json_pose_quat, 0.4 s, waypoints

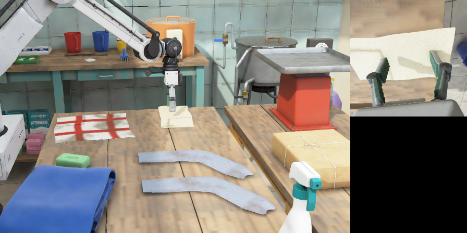R 742 219 30, 0 -8 -100, 1 100 -8, 85. Base. Camera 511 -1582 625, 13 93 -33, 99 -14 0
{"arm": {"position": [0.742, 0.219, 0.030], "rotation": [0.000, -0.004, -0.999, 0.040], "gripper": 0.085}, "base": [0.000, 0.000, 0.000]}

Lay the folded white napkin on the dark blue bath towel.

{"arm": {"position": [0.754, 0.307, 0.037], "rotation": [0.002, -0.004, -0.958, 0.286], "gripper": 0.045}}
